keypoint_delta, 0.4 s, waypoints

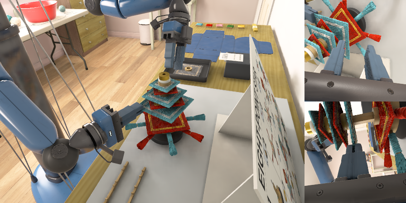R -62 352 445, 73 -1 69, 1 100 0, 3. L 52 291 582, -15 84 -52, 66 48 58, 38. Base. Camera 473, -3 59 80, 100 6 0

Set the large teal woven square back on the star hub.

R501520500500506501500497500 L484477465477512549567523510 B500500500
